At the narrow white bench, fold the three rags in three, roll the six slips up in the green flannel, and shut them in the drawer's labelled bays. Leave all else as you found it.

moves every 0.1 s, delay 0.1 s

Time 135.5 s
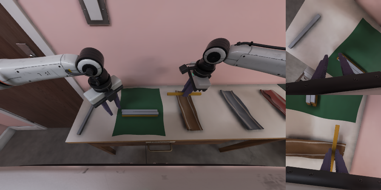C552 R557605333500599514500486599013e617533279 L464605307500600500569500573038e392538287 E500552

R467497485497500500500e481494517 L476499499500517500500
R467497486497500500500e480495517 L476499499500517501500
R468497485497499501500e481498515 L476499499500517501500
R468497485497499501500 L476499499500516500500
R467497485497500500500 L475500498499516500500
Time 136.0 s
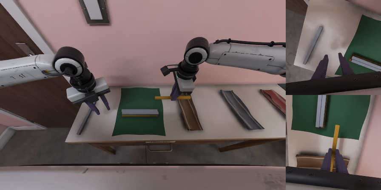C552 R537603324500600508499492600013e605531290 L450604307500600501590500544038e380537275 E500552

R467498486497500500500 L476500498499517500500
R467501488 L479504499500515501500
R467504490498500501500 L483508499500513501500
R466506491 L485509499500512500500
R466507492498500500500 L485509499500512500500
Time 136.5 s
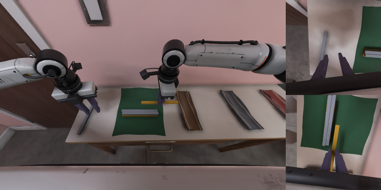C552 R519603317500600503499497600013e590532298 L438606306500600500599500517038e373538266 E500552

R466507492e469502511 L484509499500512500500
R466506491499500500500e470500509 L484509500500512500500
R466506491499500501500 L484510499500512500500
R469506492498500501500 L486509499500512500500
R481503495 L491505500
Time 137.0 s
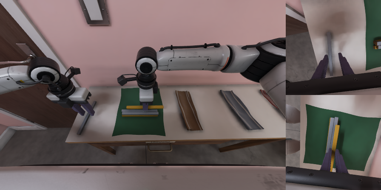C552 R502607312500600501499499600013e576533302 L430611306500600500600500496038e370538260 E500552

R494501498 L497501500501502501500
hold
L501500500500500500500
hold
hold
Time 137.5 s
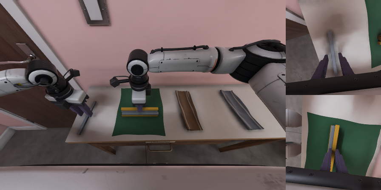C552 R497608311499600500499500600013e572535303 L428612305500600500599500489038e370539258 E500552

R500502500 L500502500
R500503501 L500505500
R500504501 L500506499
R500504500 L500506499
R500504500 L499506500
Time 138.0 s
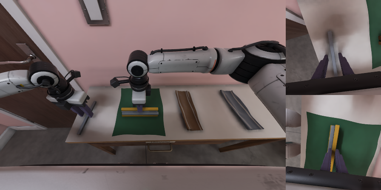C552 R497609311500600499499501600013e571536303 L428614305500600500599500490038e370539258 E500552

R499504500500501499500 L499505500
L500503500
R500502500500500500500
hold
hold
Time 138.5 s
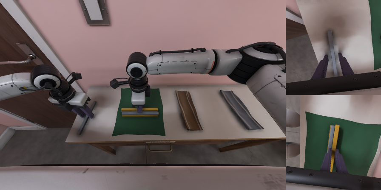C552 R496610311500600500500500600013e571536303 L428616305500600500599500490038e370540258 E500552

R500502500500500500511 L500500500500501500496
hold
hold
L500500500500500500496
hold
L500500500500499500496
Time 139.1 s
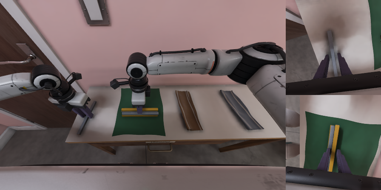C552 R497611311500600500500500600024e571536303 L428616305500600500599500489031e370540258 E500552

hold
L500500500500500500496
hold
L500500500500500500496
hold
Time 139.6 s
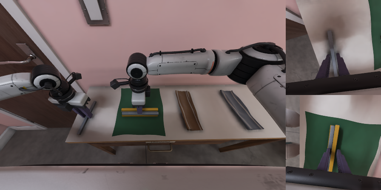C552 R496611311500600500500500600024e571536303 L428616305500600500599500489023e370540258 E500552

L500500500500500500496
hold
L500500500500500500496
hold
L500500500500500500496
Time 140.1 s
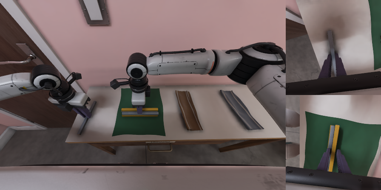C552 R496611311500600500500500600024e571536303 L428616305500600500599500489013e370540258 E500552

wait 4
R501496500 L501495500
R502491500 L502489500
R502489500 L502487500
R502489500 L502487501
R502490500 L502487501
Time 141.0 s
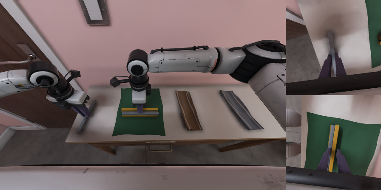C552 R497607311500600500500500600024e572534303 L429612305500600501599500489013e370538259 E500552

R503491500 L504488500499498500500
R510494498 L511492500500492500500e505495510
R518497496 L519495501500486500500
R523498496 L523496501500483500500
R523499496 L523497501500482500500
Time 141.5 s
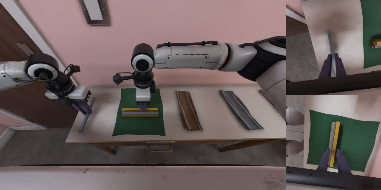C552 R503604310500600500500500600024e579533302 L435607306500600500600500504013e373537265 E500552

R522499495 L522497500500482500500
R522499495e522496493 L522497500500482499500
R522499495 L522497501500482499500
R522499495 L522497501500482500500
R523499495 L523497501500482500500
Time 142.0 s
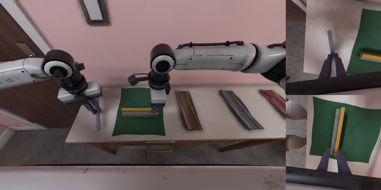C552 R515603307500600500500500600024e591531297 L447605306500600500592500538013e380538275 E500552

R523498496 L523496501500482500500
R522498496 L522496501500481499500
R522499495 L522497501500481499500e517496516
R522499495 L523497500500482500500
R522499496 L523497500500482500500
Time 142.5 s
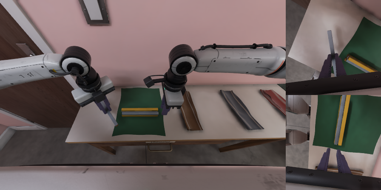C552 R527602305500600500499500600024e601531293 L458603306500600500576500565013e387537283 E500552

R522499496 L522497501500482500500
R522499495 L522497501500482500500
R523499495 L523496500500482499500
R522499495 L523497500501483499500
R517501494 L523500501501484500500
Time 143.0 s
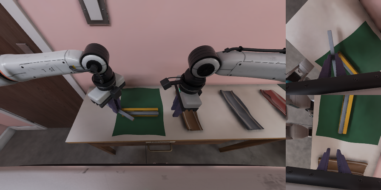C552 R540601302500600500500500600024e614532282 L472601306500600500546500589013e400537292 E500552

R513502492 L524503501500486500500
R511503492 L525505501500487499500
R511504492 L525505501500487499500
R511504491e510499489 L525505501500486500500
R512503491e510499488 L525505501500487500500
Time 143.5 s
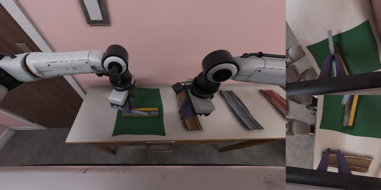C552 R547603299500600500499500600024e619533278 L484603307500600500523500597013e410538298 E500552

R512503492e509501488 L525505500500487500500
R511503493e508502489 L523505500500488500500
R506501496e504500494 L514502500501492499500
L505500500
L500500500500500500500
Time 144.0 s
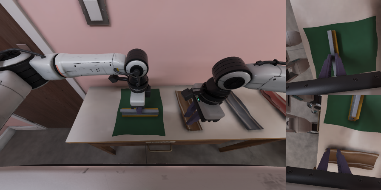C552 R552605295500600500500500600024e623533272 L497606307500600500500500600013e421540301 E500552

R500500500
hold
hold
L499503501
L500505501
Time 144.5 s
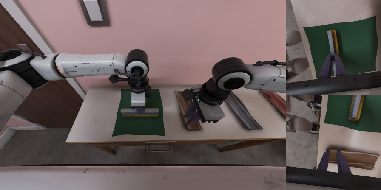C552 R552604295500600500500500600024e624533272 L497606307500600500501500600013e422540301 E500552

L500506501
L500506500
hold
hold
L500500500500500500511
